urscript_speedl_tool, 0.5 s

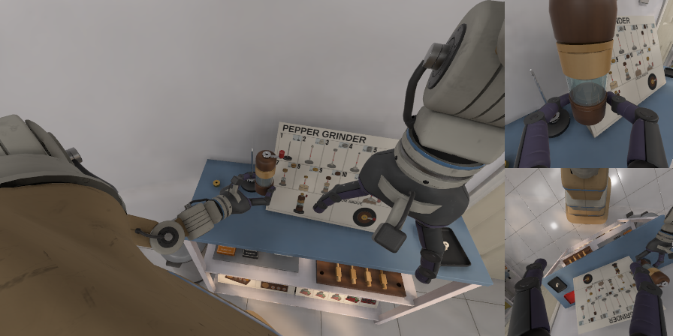R 157 307 141, 0 100 0, -75 0 66, 126, tips 0 -74 146, 0 74 147. L 33 560 424, 70 26 67, 69 0 -72, 48, tips 0 32 145, 0 -32 146. Base. Head 41 49. Camera 713, 0 76 65, 100 0 0

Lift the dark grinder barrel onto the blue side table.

speedl(in_tool([0.000, 0.000, 0.000, 0.00, 0.00, 0.00]), a=5) # right
rq_move(0) # right
set_thumb([0.000, 0.000, 0.000]) # right
set_index([0.000, 0.000, 0.000]) # right
speedl(in_tool([-0.167, 0.146, 0.023, 0.00, 0.00, 0.00]), a=5) # left
rq_move(188) # left
set_thumb([0.000, 0.000, 0.000]) # left
set_index([0.000, 0.000, 0.000]) # left
set_base([0.000, 0.000, 0.000])
set_head([0.00, 0.00])
